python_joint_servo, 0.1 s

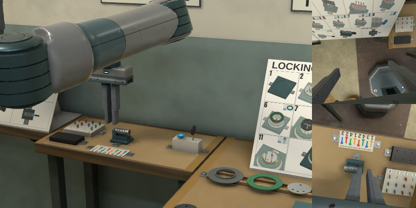R joints 95 20 -108 78 -81 75 61, 695 -106 67, -1 0 -100, 9 100 0, 13. L joints 115 44 -98 95 -72 97 -129, 613 271 306, 0 0 -100, 0 -100 0, 128. Torso joints 665. Camera -635 -754 590, 89 34 -31, 35 -94 -2
right.servo_j([1.664, 0.355, -1.885, 1.360, -1.416, 1.316, 1.056])
right.gripper.move(0.013)
left.servo_j([2.001, 0.760, -1.717, 1.656, -1.251, 1.695, -2.247])
left.gripper.move(0.128)
torso.move(0.665)

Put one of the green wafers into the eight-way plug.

right.servo_j([1.652, 0.236, -1.889, 1.258, -1.403, 1.307, 1.074])
